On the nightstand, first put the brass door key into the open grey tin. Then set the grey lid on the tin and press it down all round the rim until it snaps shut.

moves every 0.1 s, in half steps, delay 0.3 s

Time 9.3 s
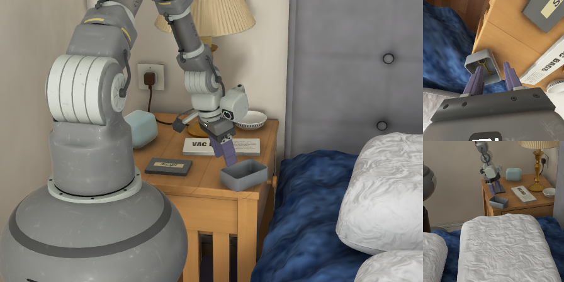C524 R509691647523596514455497589054e471559610

R413510544495546520500
R413510544495546520500e457526516
R411508544495546520500e461526515
R411510544495544520500
R415508543495544518500
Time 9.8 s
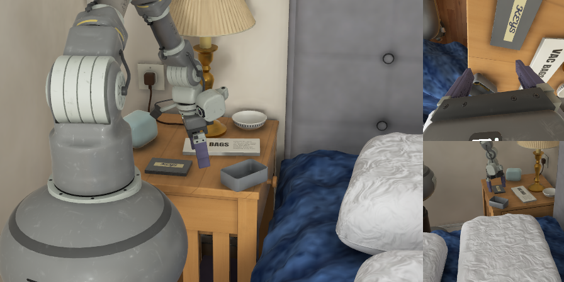C524 R495693654515599506481496598093e460563614

R424508538496538516500
R438506530498532513500
R460504520
R478502510500512506500
hold
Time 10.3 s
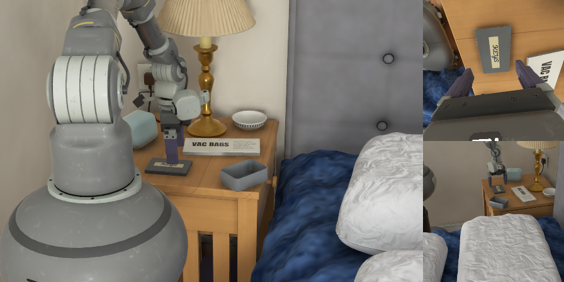C524 R477695663503600500512499599093e452568617

hold
hold
hold
R500520500
R500540500
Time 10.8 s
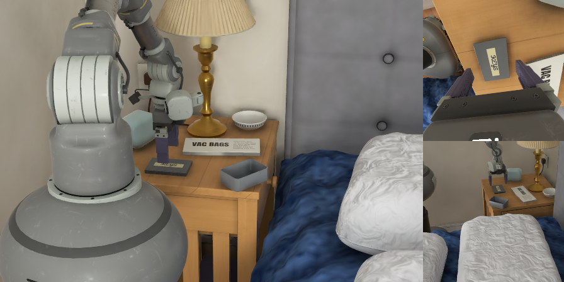C524 R474695665500600500520500598093e451570618

R499552498
R499550498
R499540498
R500532500
R500522500
hold
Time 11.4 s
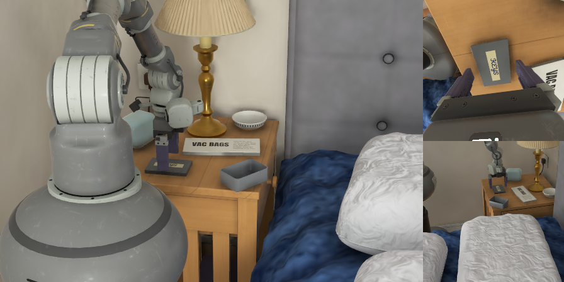C524 R474701665500600499519501598093e452575620

hold
R500500500500500500460
R500500500500500500460
R500498500500500500460
hold
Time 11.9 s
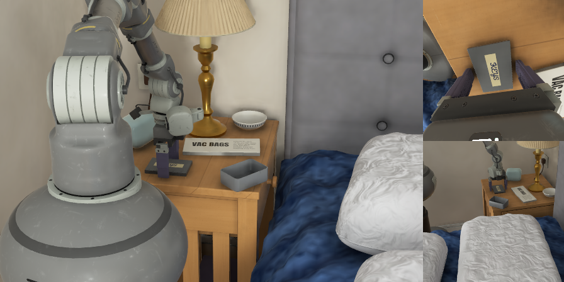C524 R474706665500600500519500598093e452578620

hold
R500500500500500500460
R500500500500500500490
R500500500500500500490
R500500500500500500490
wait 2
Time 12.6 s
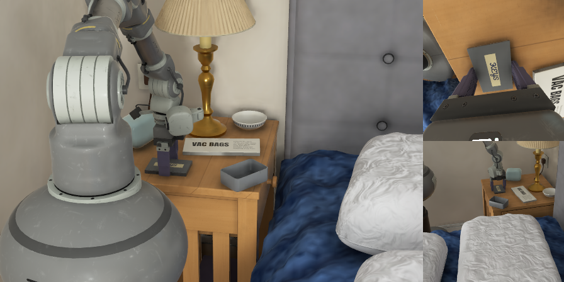C524 R474706665500600500519500598074e452578621

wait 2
R502466499
R507436496
R526418490500494500500
R546426481500484500500
R565450473500472500500
R574472468500460500500
R587488461500452500500
R597496460500448500500
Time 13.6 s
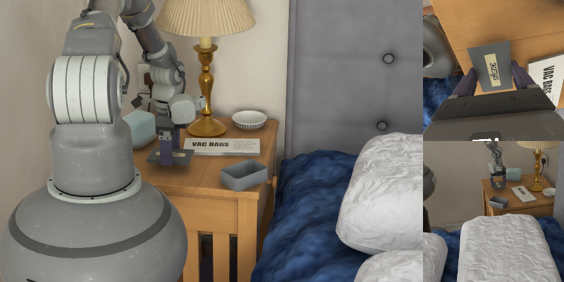C524 R476696664500600500517500599074e453571618

R606500455500446500500
R610500454500446500500
R609500452500446500500
R609500452502446499500
R609502452502446499500
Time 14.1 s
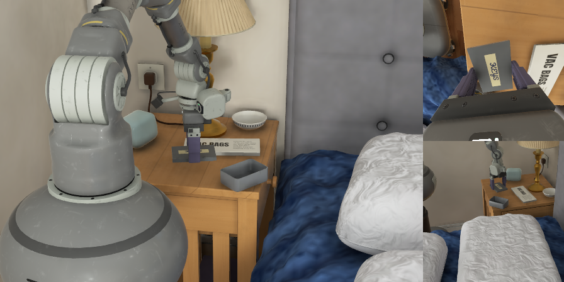C524 R492693657500600500488500599074e467566615

R608502455502448499500
R597500460500454500500
R579500465500462500500
R554500476499474498500
hold
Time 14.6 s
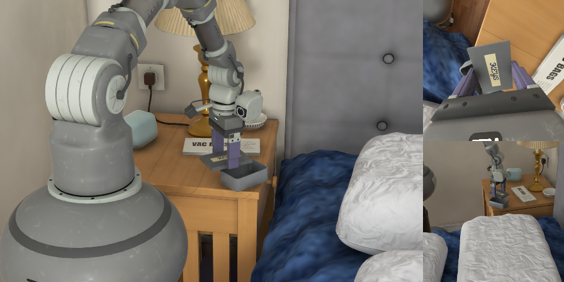C524 R512694649499600500455500589074e484566609

hold
hold
hold
hold
R498504499502500508500
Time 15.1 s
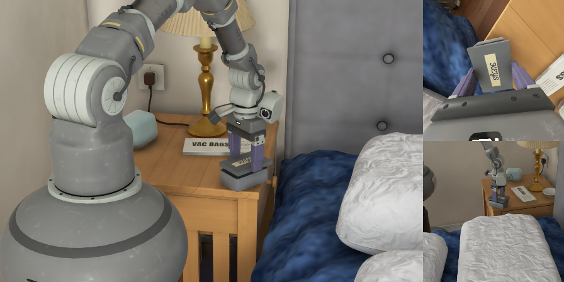C524 R523694645500600500440500580074e492567605

R498506499504500513500
R499510498507500517500
R501510498506500515500
R498508501
R494506502
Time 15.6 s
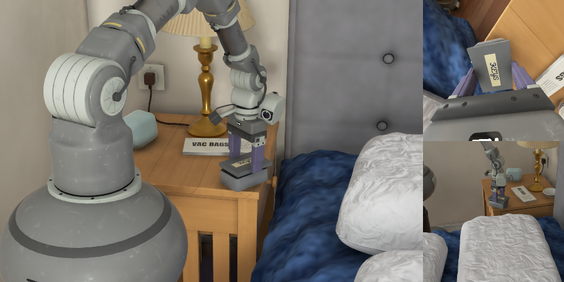C524 R523694644497600500440498580074e494567604

R490504501
R490502501499500498500
R490504501498500492500
R492504500495498489500
R494508500494498487500
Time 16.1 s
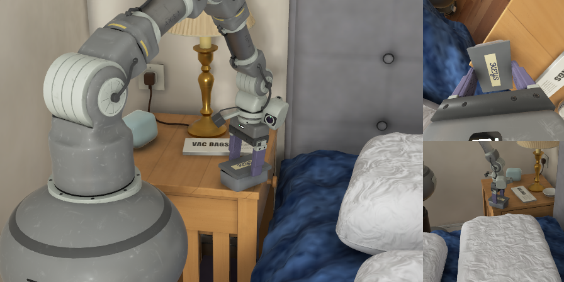C524 R522696644491600503440493580074e499569602

R496508501494498487500
R498510501497500488500
R498510501
hold
hold
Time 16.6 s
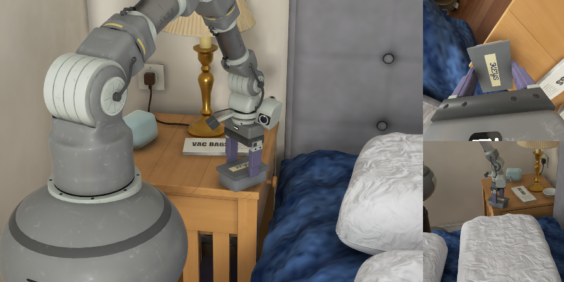C524 R521697645498600500439499579074e494569605

hold
R499504498500500500510
R499504498500500500507
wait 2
R500498500
R503482503
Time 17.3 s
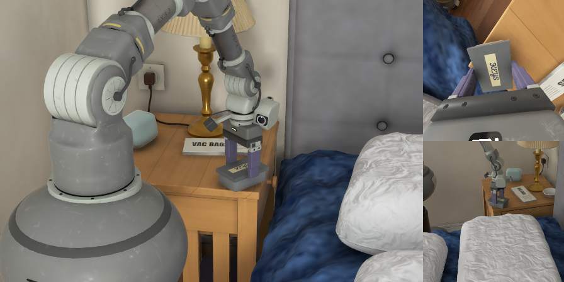C524 R521698645500600500439500579074e492570607

R511468509
R532470524
R552480537
R550492536
R534498526
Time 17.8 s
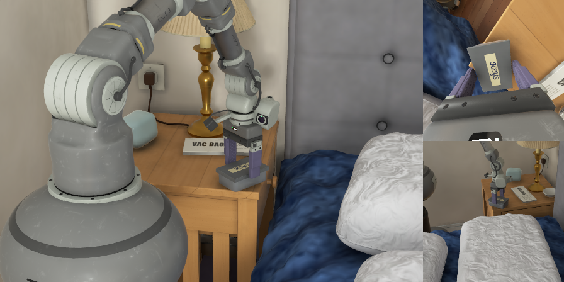C524 R521698645500600499439501579081e492569606

hold
R505500505502500499473
R502500501
hold
hold
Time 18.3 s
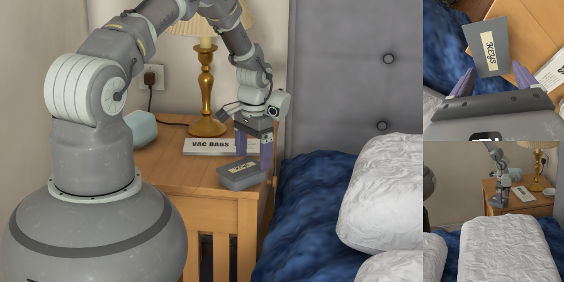C524 R528695650500600499439501579081e494572607

hold
hold
R500500500
R500510500
R500522500
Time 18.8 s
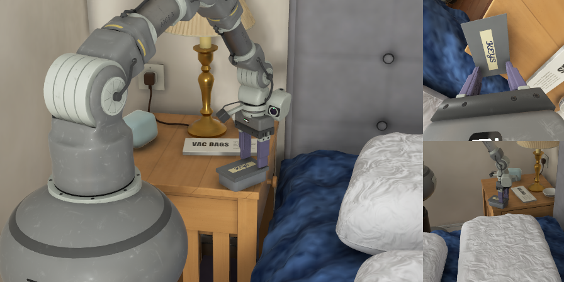C524 R528695650500600500439500579054e494572606

R500534500
R499538498
R499538498
R499534498
R498510499
R492484494
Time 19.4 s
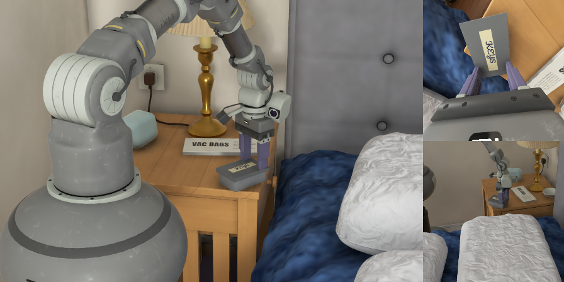C524 R528696650500600500439500579054e495574607

R461478472
R428476446
R410482434
R415496437
R439516455
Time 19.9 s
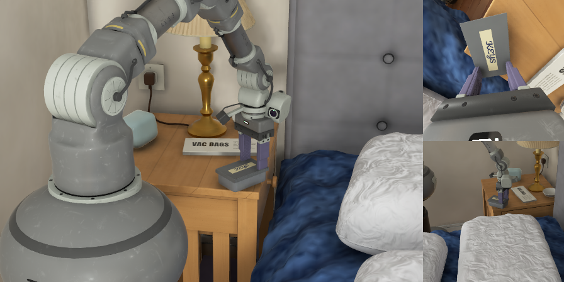C524 R528696650500600500439500579054e494572606

R465530473
R484540488
R495540495
R497538497
R497538497499500502500
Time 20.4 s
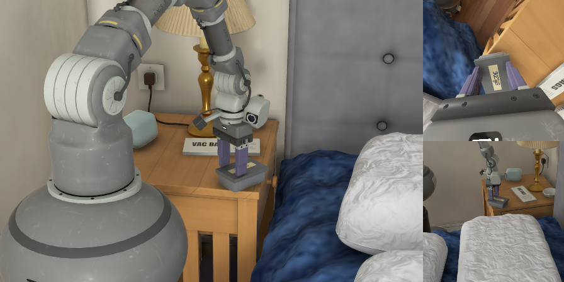C524 R514695640500600500439500579054e489563605

hold
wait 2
R497510497
R496482495499500502540
R490448486
R482416472
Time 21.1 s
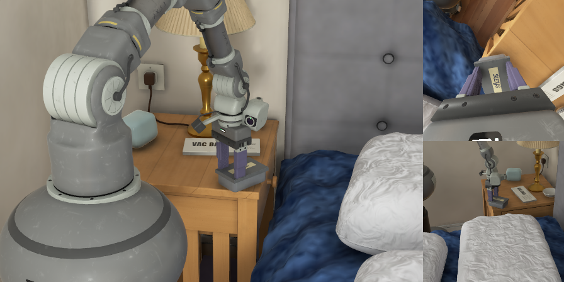C524 R514696639501600501439500579054e489564606

R472396454
R462402438
R460420434
R465436441
R476458459
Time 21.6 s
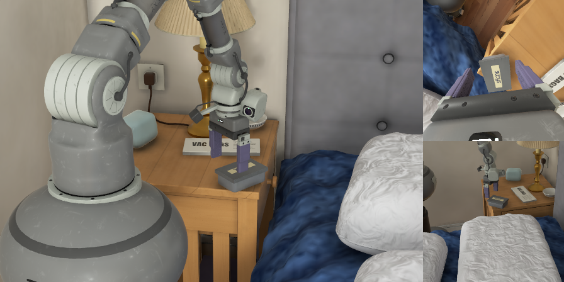C524 R512687636500600500439500579094e487555602

hold
hold
hold
hold
R499500498
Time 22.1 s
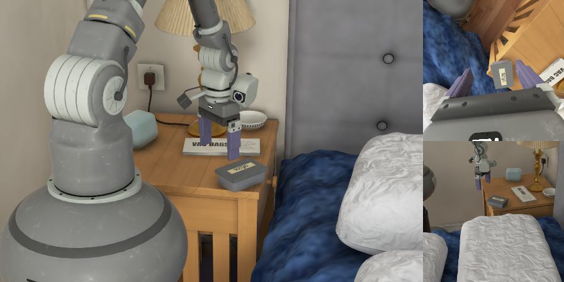C524 R506676627500600500439500579094e482543594

hold
hold
hold
hold
hold
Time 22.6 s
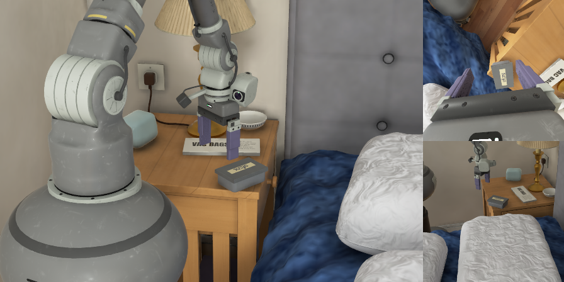C524 R506675626500600500439500579094e482542594

hold
hold
hold
hold
hold
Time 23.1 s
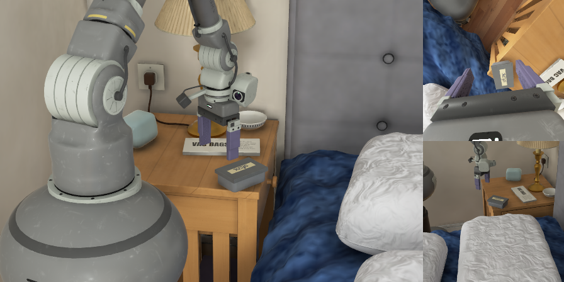C524 R506675626499600500439500579094e482542594

done
